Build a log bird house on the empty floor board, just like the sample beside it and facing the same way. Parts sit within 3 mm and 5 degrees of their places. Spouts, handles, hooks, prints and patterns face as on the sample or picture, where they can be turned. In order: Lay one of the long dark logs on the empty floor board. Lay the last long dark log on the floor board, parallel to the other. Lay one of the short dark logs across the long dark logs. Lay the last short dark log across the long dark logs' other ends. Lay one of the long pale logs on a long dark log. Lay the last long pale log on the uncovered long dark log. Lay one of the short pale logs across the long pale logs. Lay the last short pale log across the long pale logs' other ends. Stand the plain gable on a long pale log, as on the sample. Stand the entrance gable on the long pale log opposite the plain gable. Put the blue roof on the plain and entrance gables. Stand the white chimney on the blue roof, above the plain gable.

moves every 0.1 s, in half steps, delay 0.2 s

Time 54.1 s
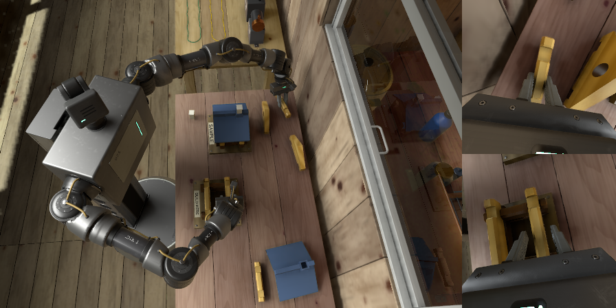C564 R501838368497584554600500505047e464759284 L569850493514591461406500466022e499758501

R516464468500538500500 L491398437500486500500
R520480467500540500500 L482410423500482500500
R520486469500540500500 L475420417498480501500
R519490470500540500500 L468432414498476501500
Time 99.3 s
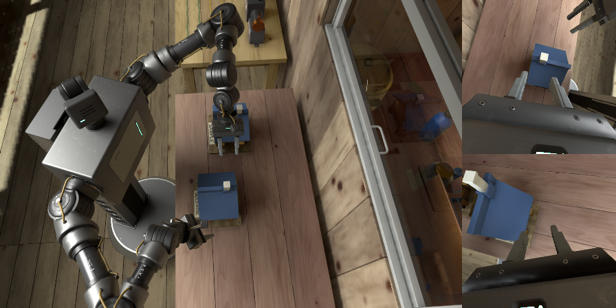C564 R482808326550582527547500412046e431733250 L501778388504584446400500492046e499716488

hold
hold
hold
hold
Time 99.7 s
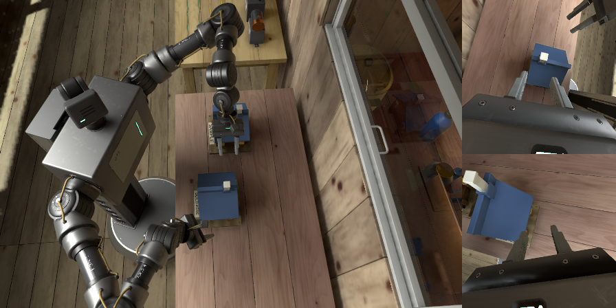C564 R482808326550582527547500412046e431733250 L501778388504584446400500492046e499716488

L500500500
hold
hold
hold
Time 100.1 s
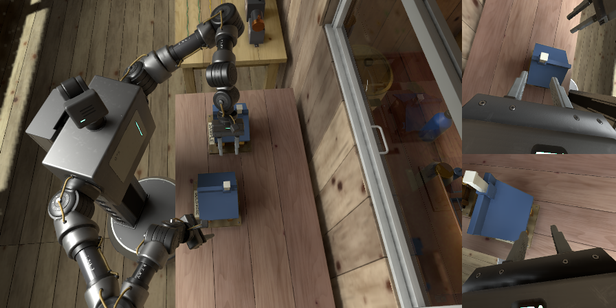C564 R482808326550582527547500412046e431733250 L501778388504584446400500492046e499716488

hold
hold
hold
hold
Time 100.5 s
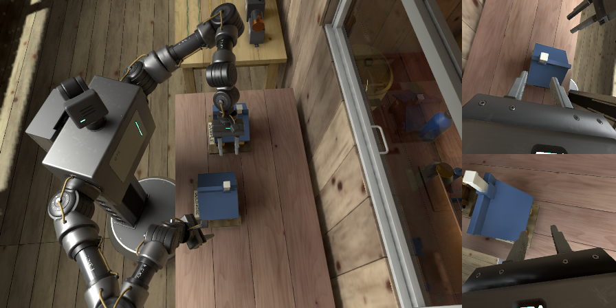C564 R482808326550582527547500412046e431733250 L501778388504584446400500492046e499716488

done
